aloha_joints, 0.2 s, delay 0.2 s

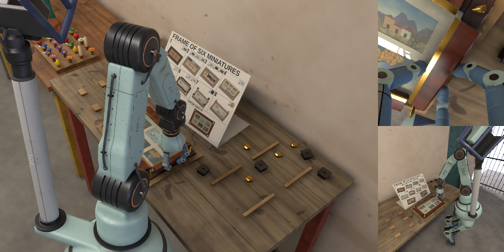R joints 7 4 144 5 21 112, 257 -29 38, 1 1 -100, -55 -83 -2, 36, tips 0 -30 147, 20 14 146, -20 15 146. Torso joints 220. Base. Camera -587 -374 1075, 69 23 -69, 33 -94 1
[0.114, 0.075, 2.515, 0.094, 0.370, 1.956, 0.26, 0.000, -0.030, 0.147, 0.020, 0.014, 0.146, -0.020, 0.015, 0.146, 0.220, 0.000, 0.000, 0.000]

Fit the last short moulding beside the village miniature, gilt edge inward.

[0.116, 0.091, 2.518, 0.100, 0.351, 1.948, 0.15, 0.000, -0.022, 0.145, 0.018, 0.010, 0.144, -0.018, 0.011, 0.145, 0.220, 0.000, 0.000, 0.000]
